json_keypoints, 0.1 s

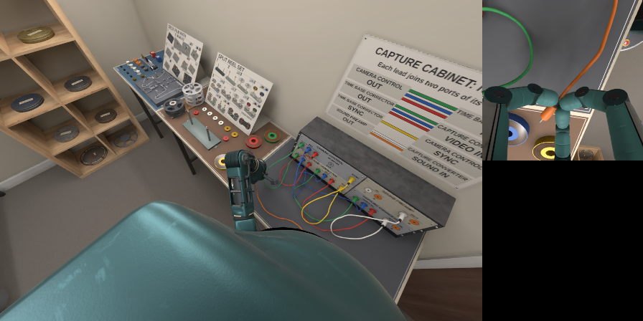R 363 243 915, 1 1 -100, -92 39 0, 4, tips 0 -15 137, 5 3 135, -9 5 134. Base. Camera 82 49 1614, 40 37 -84, 68 -73 0
{"arm": {"points": [361.7, 241.7, 1034.5, 373.6, 238.2, 914.6, 351.5, 247.5, 914.5], "thumb": [0.0, -15.1, 136.7], "index": [4.6, 2.7, 135.0], "middle": [-9.1, 5.3, 134.3]}, "base": [0.0, 0.0, 0.000]}

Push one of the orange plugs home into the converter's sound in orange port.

{"arm": {"points": [335.7, 173.7, 1050.2, 350.1, 169.5, 930.7, 333.6, 180.7, 930.0], "thumb": [0.0, -8.6, 133.1], "index": [-1.4, -0.8, 131.0], "middle": [-4.6, 2.7, 131.7]}, "base": [0.1, 0.0, 0.000]}
